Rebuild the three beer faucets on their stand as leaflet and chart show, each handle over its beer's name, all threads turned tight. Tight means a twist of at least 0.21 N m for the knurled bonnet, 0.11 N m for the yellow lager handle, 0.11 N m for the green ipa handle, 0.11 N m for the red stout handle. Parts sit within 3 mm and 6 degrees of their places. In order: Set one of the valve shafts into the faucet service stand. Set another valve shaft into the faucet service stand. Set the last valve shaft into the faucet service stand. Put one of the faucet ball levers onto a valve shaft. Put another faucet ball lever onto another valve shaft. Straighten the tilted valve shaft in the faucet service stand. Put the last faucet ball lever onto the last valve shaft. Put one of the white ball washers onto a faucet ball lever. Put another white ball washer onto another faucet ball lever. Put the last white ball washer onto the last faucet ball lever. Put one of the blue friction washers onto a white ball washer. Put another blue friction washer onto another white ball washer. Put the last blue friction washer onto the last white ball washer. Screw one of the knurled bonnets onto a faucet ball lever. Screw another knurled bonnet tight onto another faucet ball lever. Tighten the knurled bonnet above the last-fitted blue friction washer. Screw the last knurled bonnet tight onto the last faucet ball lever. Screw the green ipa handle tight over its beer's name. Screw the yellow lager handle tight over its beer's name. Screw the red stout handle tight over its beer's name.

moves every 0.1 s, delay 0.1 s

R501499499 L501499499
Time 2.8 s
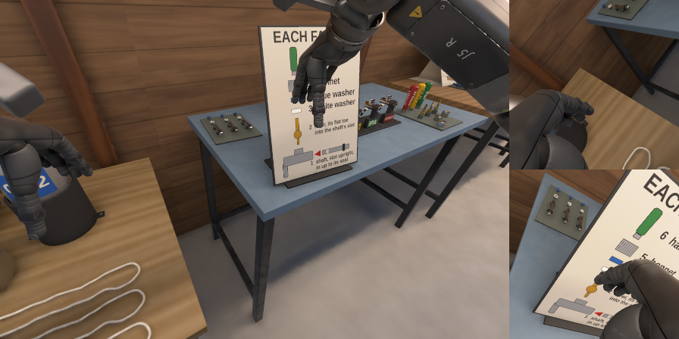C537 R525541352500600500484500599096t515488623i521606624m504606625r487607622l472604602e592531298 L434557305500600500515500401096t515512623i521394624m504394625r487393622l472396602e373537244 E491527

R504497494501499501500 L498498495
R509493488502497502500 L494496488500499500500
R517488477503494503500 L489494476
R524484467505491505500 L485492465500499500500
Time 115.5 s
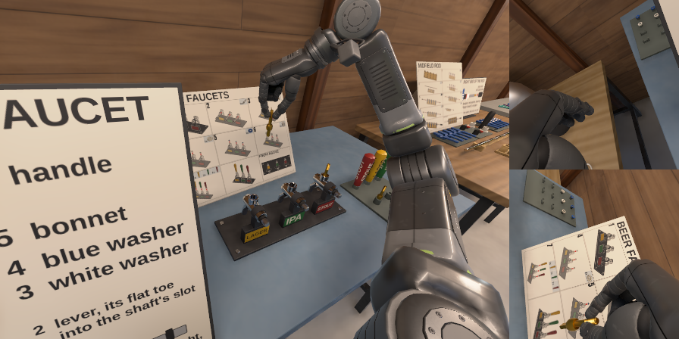C535 R513545369495598519401493508000t515538624i516556625m507544568r490541560l479540554e584555333 L404553228500600500570500429096t515512623i521394624m504394625r487393622l472396602e387548154 E455529

R523519474503497494500
R530526469503496493500
R534533468504498495500
R532536471505501498500t501505499i501496499e553497442
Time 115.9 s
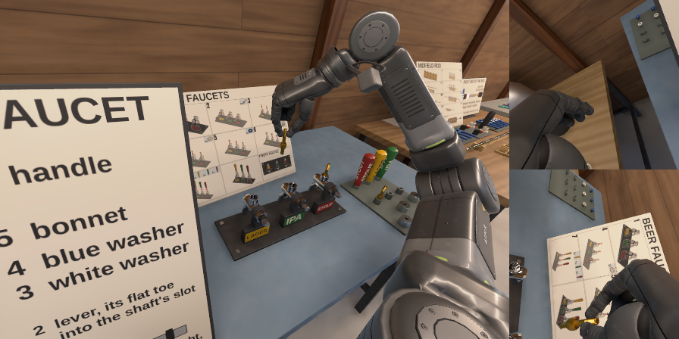C535 R523554360502597524400501505000t515538624i516556625m507544568r490541560l479540554e595556325 L403553228500600500570500429096t515512623i521394624m504394625r487393622l472396602e387548154 E455529

R522533479505502501500i501495499m500500499e542499447
R510527489504502503500t501506498i501495498r500500499l500500499
R502516496t501507498i501493498m500500498l500501499
R500507500500501501500t501505499i501496499
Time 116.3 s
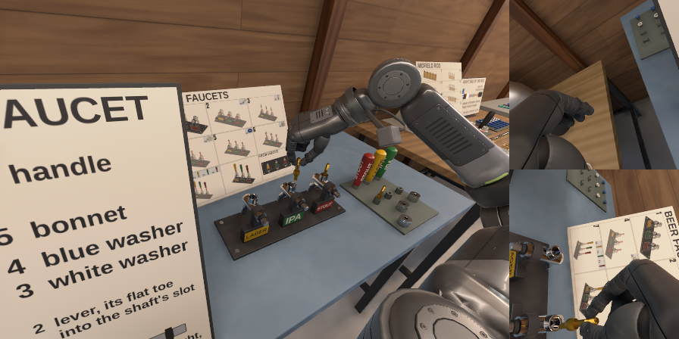C535 R531566353502595530400499507000t515538624i516556625m507544567r490541560l479540554e611555306 L403552228500600500570500429096t515512623i521394624m504394625r487393622l472396602e387548154 E455529

Rt500504499i500496499m500499500
Rm500500501r500500501l500499501
Rt501504499
Rm500500501
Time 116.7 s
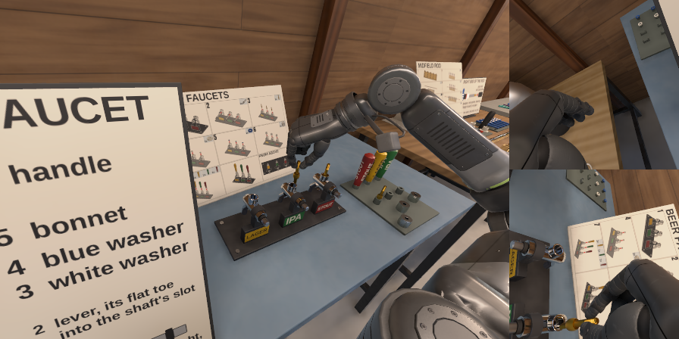C535 R531567353501595530400499508000t515538624i516556626m507544567r490541560l478540554e613555304 L404552228500600500570500429096t515512623i521394624m504394625r487393622l472396602e387548154 E455529

hold
R498499501
hold
hold
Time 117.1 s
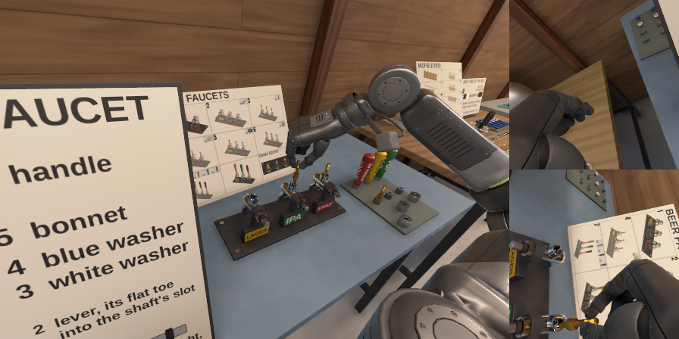C535 R531567353501595530400499508000t515538624i516556626m507544568r490541560l478540554e613555304 L404552228500600500570500429096t515512623i521394624m504394625r487393622l472396602e387548154 E455529

hold
R499499500500505500500
R499499500500511501500
R498499500501516502500
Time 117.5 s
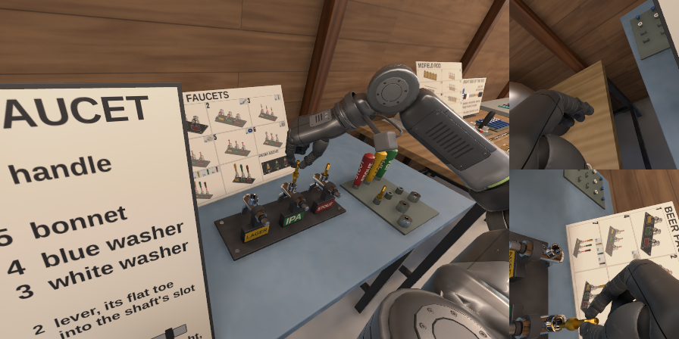C535 R531567353502596529401499512000t515538624i516556626m507544568r490541560l478540554e613555304 L404552228500600500570500429096t515512623i521394624m504394625r487393622l472396602e387548154 E455529

R498499500501518502500
R498500500501518501500
R498500500500518501500
R498500500500517502500
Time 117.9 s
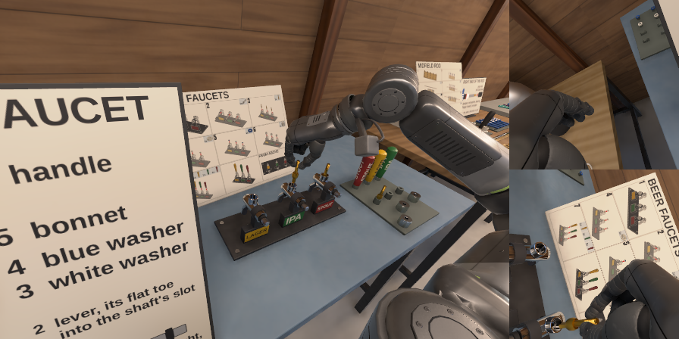C535 R530567354508595529406497535000t515538624i516556626m507544568r490541560l478540554e613553303 L404552228500600500570500429096t515512623i521394624m504394625r487393622l472396602e387548154 E455529

R499499500500514502500
R499499500500508501500
R499499500500503500500
hold
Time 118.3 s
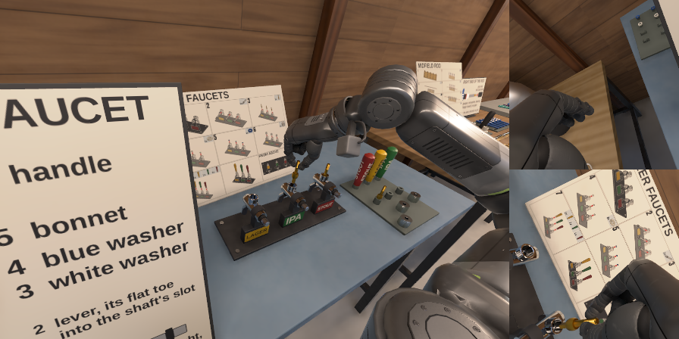C535 R530567354510596527414495550000t515538624i516556626m507544568r490541560l478540554e613553303 L404552228500600500570500429096t515512623i521394624m504394625r487393622l472396602e387548154 E455529

hold
R499503499
R499507499
R500509499
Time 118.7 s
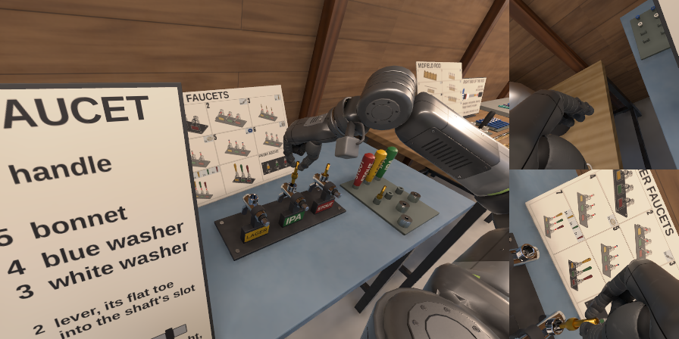C535 R530568353510596527414495550000t515538624i516556626m507544568r490541560l478540554e613553303 L404552228500600500570500429096t515512623i521394624m504394625r487393622l472396602e387548154 E455529

R500509499
R500508500
R500507500
R500504500
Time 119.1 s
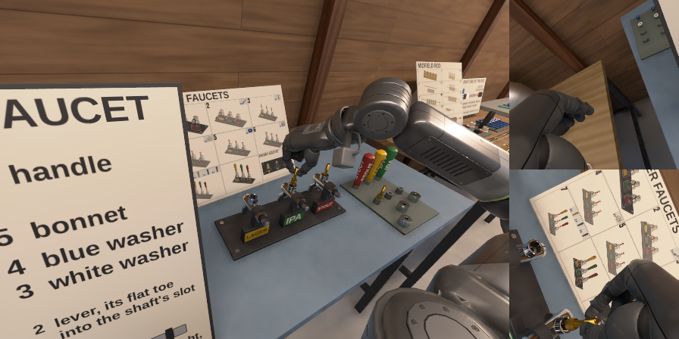C535 R530572353510596527414495550000t515538624i516556626m507544568r490541560l478540554e614552301 L404552228500600500570500429096t515512623i521394624m504394625r487393622l472396602e387548154 E455529

hold
hold
hold
R499500501500497499500
R499501501501495500500
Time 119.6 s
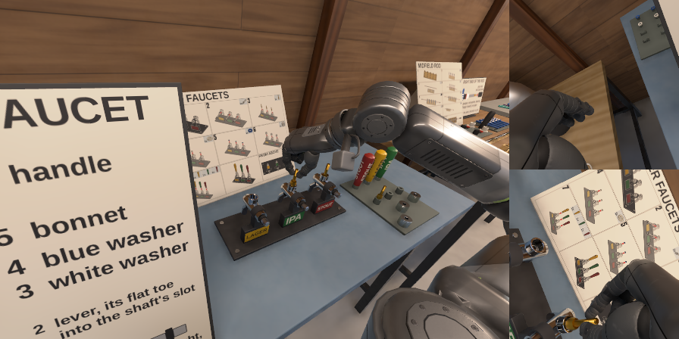C535 R530573353510596527413495550000t515538624i516556626m507544568r490541560l478540554e615552300 L404552228500600500570500429096t515512623i521394624m504394625r487393622l472396602e387548154 E455529

R499501501501502500500
R499501500500510500500
R498501499499503499500
R499501500500493500500e501504498
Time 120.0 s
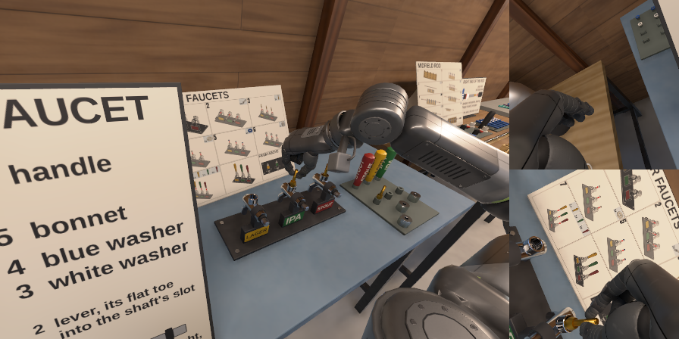C535 R530573354512596527416495554000t515538624i516556626m507544568r490541560l478540554e614552301 L403552228500600500570500429096t515512623i521394624m504394625r487393622l472396602e387548154 E455529

R500501500500497500500
R500501500500508500500
R499501500500506500500
R499501500500498500500
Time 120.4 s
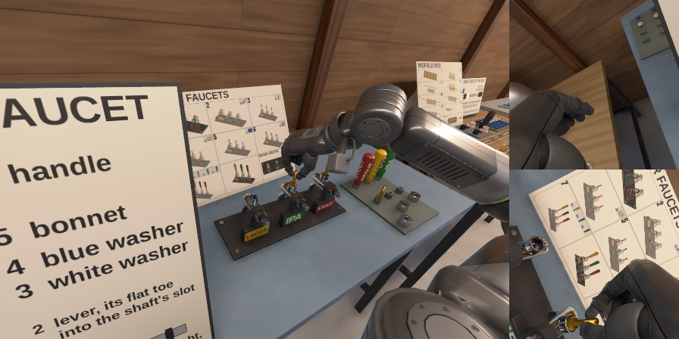C535 R530574353512596527416495554000t515538624i516556626m507544568r490541560l478540554e614552301 L404552228500600500570500429096t515512623i521394624m504394625r487393622l472396602e387548154 E455529

R499501500
R499502500
R499503500
R499502500500498500500
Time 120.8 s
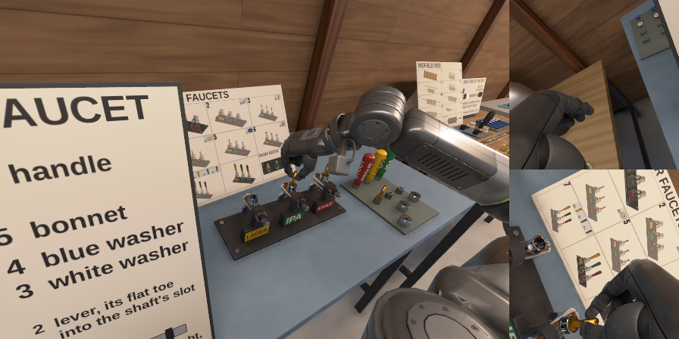C535 R530575353511596527414495551000t515538624i516556626m507544568r490541560l478540554e615552300 L404552228500600500570500429096t515512623i521394624m504394625r487393622l472396602e387548154 E455529

R500501499501493500500
R500500499500487500500
R500500499500484500500
R500499500500485500500t500504499
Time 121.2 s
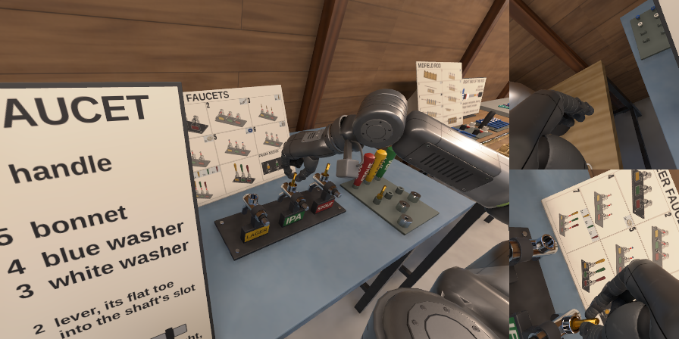C535 R530575353508595529409495540000t515539624i516556625m507544568r490541560l478540554e615552299 L404552228500600500570500429096t515512623i521394624m504394625r487393622l472396602e387548154 E455529

R500499501500495500500t499503499
R500499501500506500500
R499500501500512500500
R499500501500513500500t499502499
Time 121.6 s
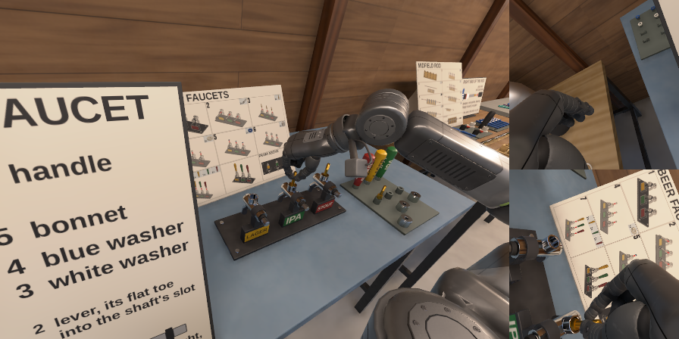C535 R530575353507595529407495538000t516540624i516554625m507544568r490541560l478540554e616552298 L404552228500600500570500429096t515512623i521394624m504394625r487393622l472396602e387548154 E455529

Rt500501500i500499500
R499499501500504500500t500499500i500501500
Rt500498500i500502500
R500500501500500500500t500498500i500502500
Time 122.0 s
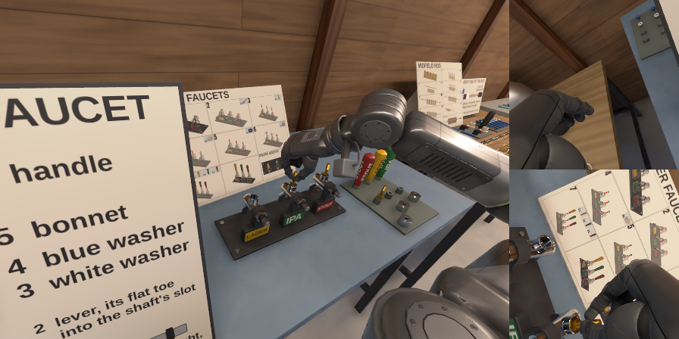C535 R530575353509595528412495547000t516539624i516555625m507544568r490541560l478540554e615551299 L404552228500600500570500429096t515512623i521394624m504394625r487393622l472396602e387548154 E455529

Rt500497500i499503500
Rt500494500i499506500m500500501r500500501l500500501
Rt500494500i499507500m500499503r500499503l500500502
Ri499505500m500499504r500499504l500500503
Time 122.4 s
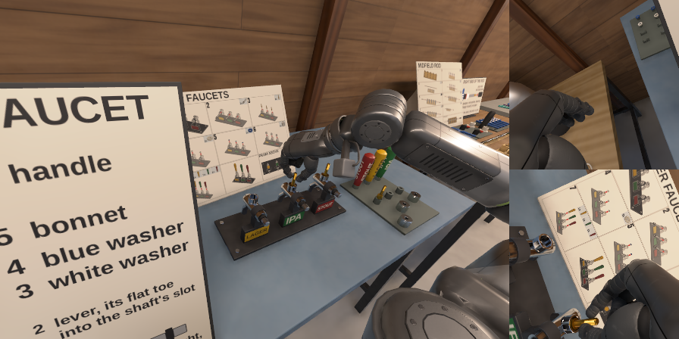C535 R530575353509595528412495546002t516535624i516559625m507544568r490541561l478540555e615551299 L404552228500600500570500429096t515512623i521394624m504394625r487393622l472396602e387548154 E455529

Rr500499503
Rt500499500m500500502r500500502
Rm499500502r500500502l501500501
hold
Rl500500501
Rm500501501
Rl500499501
R499494500
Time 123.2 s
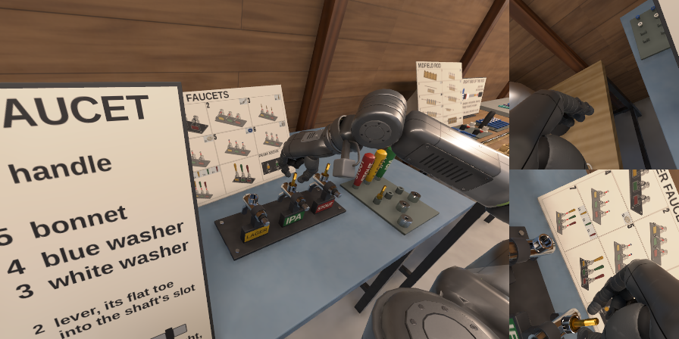C535 R530575353509595528411495546007t515531624i515563625m506543574r490540566l478540559e615551299 L404552228500600500570500429096t515512623i521394624m504394625r487393622l472396602e387548154 E455529

R499486500
R499479498500498501500
R498477494500493502500
R498482488501489504500t500495500i500504500
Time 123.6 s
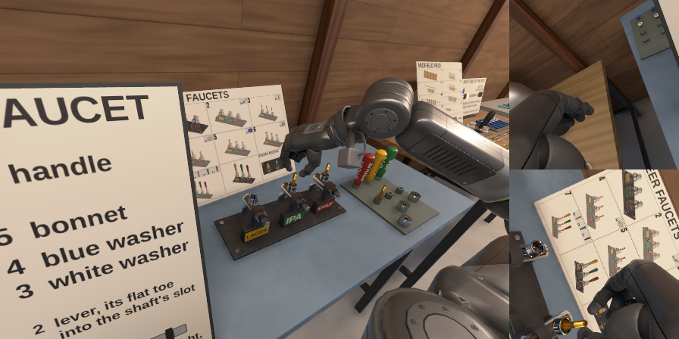C535 R530570353508596528411494545007t515531624i515563625m506544574r490540566l478539559e615552300 L404552228500600500570500429096t515512623i521394624m504394625r487393622l472396602e387548154 E455529

R498489483501485506500e506509488
R498497480501483506500e508509483
R498502480500482506500e508509482
R498505480500482506500e508512482
